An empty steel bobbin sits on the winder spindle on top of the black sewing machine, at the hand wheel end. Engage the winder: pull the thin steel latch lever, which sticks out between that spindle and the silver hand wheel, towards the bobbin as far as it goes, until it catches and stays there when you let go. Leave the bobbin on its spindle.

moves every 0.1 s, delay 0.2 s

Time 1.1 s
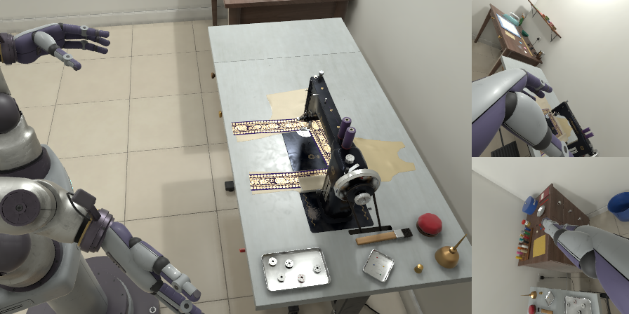C549 R491644327591517537526546415036t569609584i533657608m505667615r478657610 L422634442595520476478489403105t517512636i528385637m506384638r482384634

Rt481461511i491413524m500389500r509399506
Rt468453499i493429507m500402465r509395470
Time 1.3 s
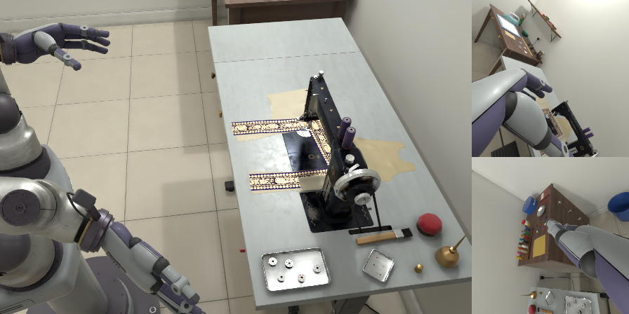C549 R491644327591517537526546415030t564610586i532650616m505661619r479653614 L422634442595520476478489403105t517512636i528385637m505384638r482384634

Rt471462493i496459497r505433460
hold
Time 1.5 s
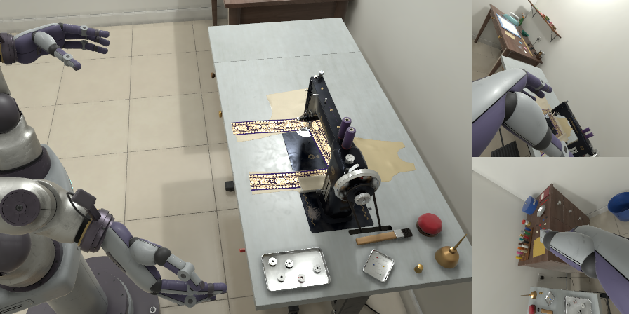C549 R491644327591517537526546415000t554589597i527596641m506590640r484600635 L422634442595520476478489403105t517512636i528385637m505384638r482384634

Rt491491496m500495492r500494490
Rt496497496r500496491
